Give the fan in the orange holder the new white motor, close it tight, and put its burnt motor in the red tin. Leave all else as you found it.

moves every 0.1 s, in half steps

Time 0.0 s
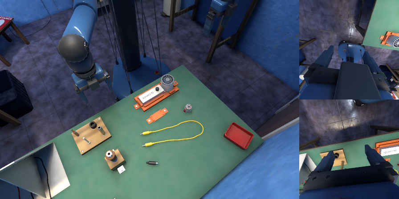C559 R449639344500600500584500554094e440585423 L570618410500600500416500446094e541583480

hold
B501501497
B504504489
L500500500 B508508478
B512512467
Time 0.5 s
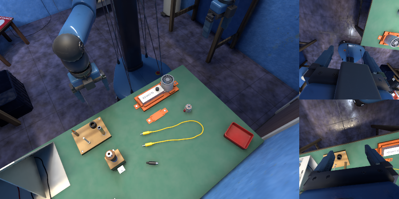C559 R444639345500600500586500550094e440585424 L569618405500600500414500450094e543583478

B515515457
B518518448
B521521441
B524523434
B526524428
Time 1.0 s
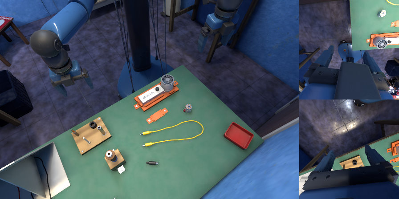C559 R426639350500600500595500530094e439585428 L561618381500600500405500470094e551583459

B527525425
B528525424
B528525423
B527525424
B526525427
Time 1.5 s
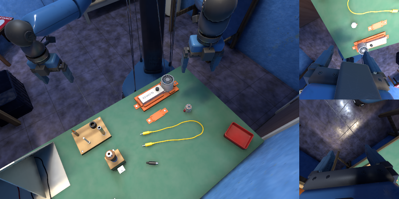C559 R403639363500600500600500501094e438585434 L541618353500600500400500499094e554583431

B524523431
B522521437
B519519445
B517516453
B513513463
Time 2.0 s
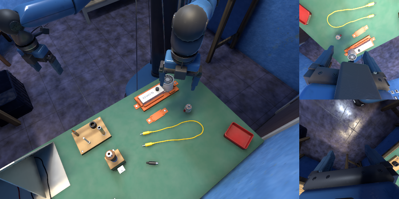C559 R389639377500600500598500479094e439585439 L522618337500600500402500521094e552583409

B509510473
B505506483
hold
hold
R499498503
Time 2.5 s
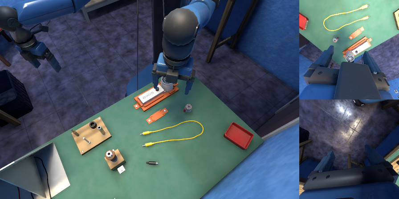C559 R387639380500600500597500475094e440585440 L518618335500600500403500525094e550583404

hold
hold
hold
R523492498500510500474 L530508517500510500500
R547484496500520500500 L561516538500520500500
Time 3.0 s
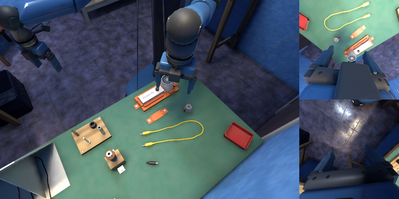C559 R390638379500600500595500470094e441585440 L522619338500600500405500530094e552584406

R574488495500532500500 L580520549500524500500
R596494494500540500500 L587522551500526500500
R604498492500544500500 L588522552500528500500
R601500491500544500500 L587524551500528500500
R601502491499544498500 L584524550500526500500
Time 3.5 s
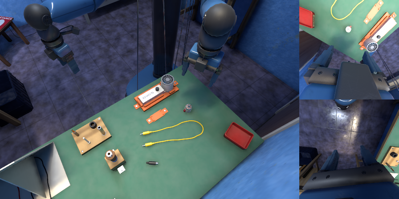C559 R417636377499600500577501436068e452589447 L546626352499600500415499553094e562590424

R601502491499544498500 L584524550501526497500
R601500491499546498500 L585522551501528497500
R601500491499546498500 L585522551500528500500
R603500490499544498500 L585524551500526500500
R603500490500544500500 L583524548499526498500
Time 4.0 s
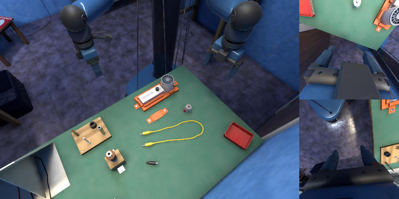C559 R445636374499600500543500410068e459590452 L570632366499600500432499573094e565591442

R601500491500546500500 L574520541499524498500
R601500489499546498500 L562516535501520497500
R601500489499544498500 L547512527501516497500
R603502490501544497500 L533510520500510500500
R603500490499544498500 L518506511500506500500
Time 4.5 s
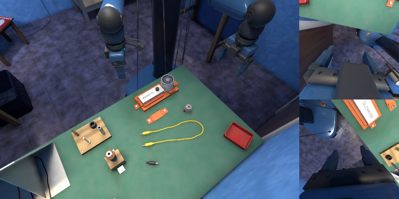C559 R473637372499600500502500400068e463590450 L584636374499600500444500583094e562590449

R602498488499546498500
R602500488499546498500
R602500488499544498500
R601500489499544498500
R599498490499544498500
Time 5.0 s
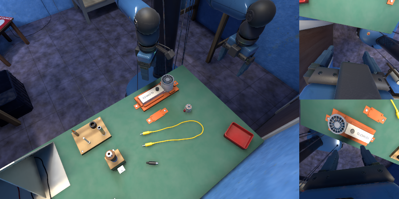C559 R502637369499600500460500408068e470588443 L584636374500600500444500583094e562590450

R591498492500540500500
R578500493500534500500
R561500494499528498500
R546498494501520497500 L500498500
R523498498501510497500 L500498500
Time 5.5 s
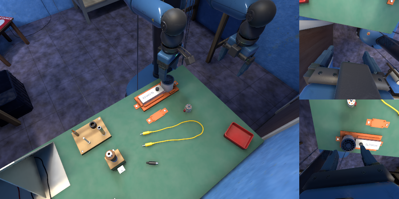C559 R519637367500600500437500422068e478584436 L584636374500600500444500583094e562590449

hold
hold
hold
R500500500
R500504500500502500500
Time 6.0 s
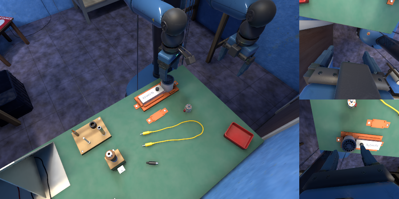C559 R519637367500600500437500422068e478584435 L584636374500600500444500583094e562590449

R500524500500510500500
R499544503498516501500
R497554503498512501500
R498554501500506500500
R500544500
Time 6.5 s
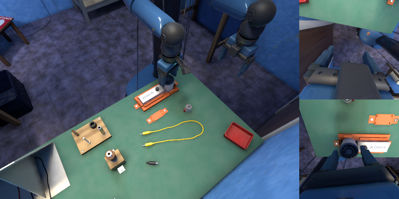C559 R519649368500600500430500429068e478585436 L584636374500600500444500583094e562590449

R500530500
R500514500
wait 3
R500500500
R500500500500500500460
R500500500500500500460
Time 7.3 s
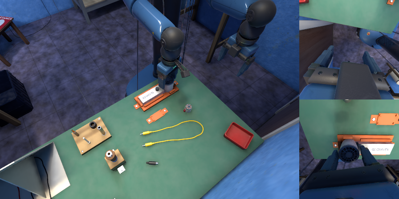C559 R519652367500600500430500429068e478584436 L584636374500600500444500583094e562590449

R500500500500500500460
R500500500500500500460
R500500500500500500490
R500500500500500500490
R500498500500476500490
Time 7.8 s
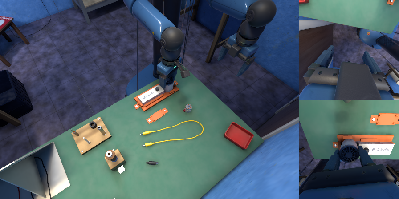C559 R519652368500600500432500427056e478584436 L584636374500600500444500583094e562590449

R500498500500432500500
R502498499500400500500
R502498499500392500500
R502498499500392500500
R500498500500392500500
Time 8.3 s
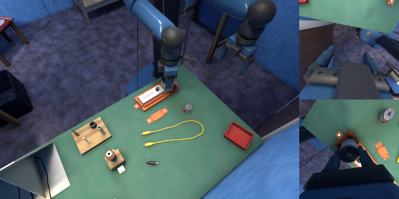C559 R519652367500600500518500402056e479584435 L584636374500600500444500583094e562590449

R500498500500392500500
R498498501500392500500
R500498500500392500500
R500500500500392500500
R500498500500392500500
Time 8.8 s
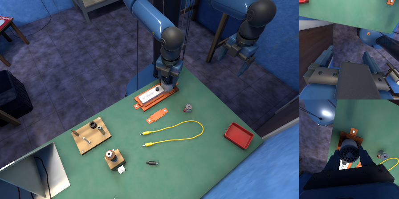C559 R519652368500600500594500465056e478584436 L584636374500600500444500583094e562590449

R500498500500392500500
R500498500500392500500
R500498500500392500500
R500498500500392500500
R500498500500392500500
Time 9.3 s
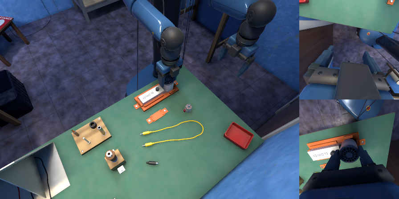C559 R519652368500600500578500562056e478584436 L584636374500600500444500583094e562590449

R500498500500392500500
R500498500500392500500
R500498500498392501500
R500498500498392501500
R500498500500392500500
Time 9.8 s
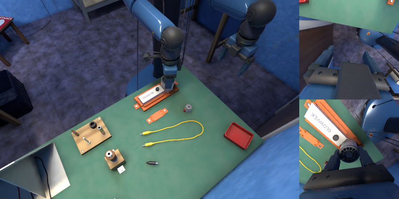C559 R519652367500600500487500599056e478584436 L584636374500600500444500583094e562590449

R500498500500392500500
R500498500500392500500
R500498500500392500500
R500498500500392500500
R500498500500392500500
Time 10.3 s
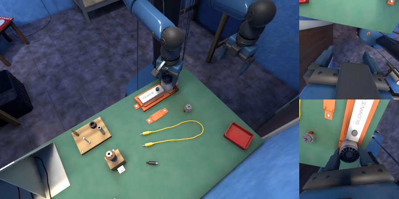C559 R519652367500600500408500540056e478584435 L584636374500600500444500583094e562590449

R500498500500392500500
R501500502500392500500
R501500502500416500500
R500498500500460500500
hold
